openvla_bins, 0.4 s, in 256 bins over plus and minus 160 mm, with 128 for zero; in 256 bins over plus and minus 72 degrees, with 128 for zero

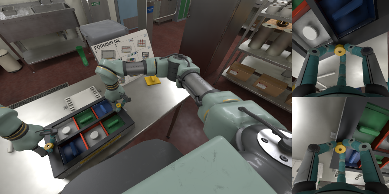R -149 48 642, 0 64 76, -91 31 -26, 25, tips 0 -20 146, 19 4 146, -15 16 147. L -419 213 503, 0 64 77, 65 58 -49, 26, tips 0 20 146, 16 -16 146, -20 -2 146. Base. Head -27 50. Camera 602, 0 -64 -77

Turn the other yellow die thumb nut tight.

128 128 128 128 128 128 94 128 113 128 137 136 129 118 130 128 128 128 128 128 128 128 95 128 141 128 137 126 128 119 119 128 128 128 128 128 128
